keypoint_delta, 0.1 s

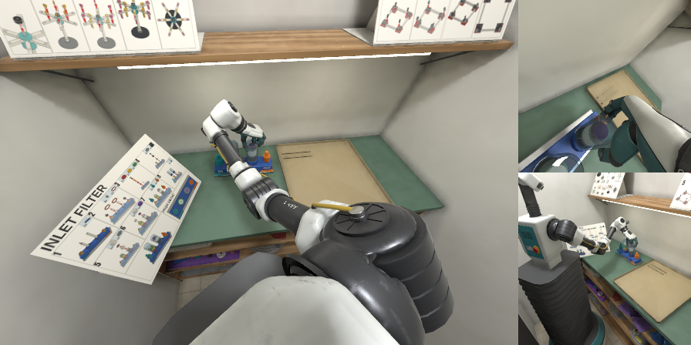R -26 521 581, 0 100 0, 88 0 47, 46, tips 2 16 123, 25 77 125, 7 77 125, -10 43 56, -22 42 51. Base. Head -38 50. Camera 669, 1 77 63, 100 -1 0

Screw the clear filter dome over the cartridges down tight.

R499498501514499510488499491t522524496i497490498m499490497r500500500l501500500 B500500500
